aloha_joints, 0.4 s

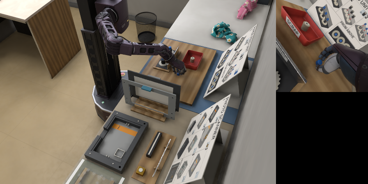R joints 105 53 -118 95 77 -41 34, 579 -224 36, 0 0 -100, 96 27 0, 22, tips 13 23 104, 20 58 105, 5 58 105, -8 34 55, -18 33 50. Torso joints 554. Base. Camera 901 -1339 1130, -32 59 -74, 91 42 -6
[1.828, 0.927, -2.053, 1.649, 1.343, -0.712, 0.594, 0.28, 0.013, 0.023, 0.104, 0.020, 0.058, 0.105, 0.005, 0.058, 0.105, -0.008, 0.034, 0.055, -0.018, 0.033, 0.050, 0.554, 0.000, 0.000, 0.000]

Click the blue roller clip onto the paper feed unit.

[1.826, 0.925, -2.053, 1.648, 1.342, -0.712, 0.596, 0.18, 0.013, 0.026, 0.104, 0.020, 0.054, 0.106, 0.005, 0.053, 0.105, -0.008, 0.034, 0.056, -0.018, 0.033, 0.050, 0.554, 0.000, 0.000, 0.000]
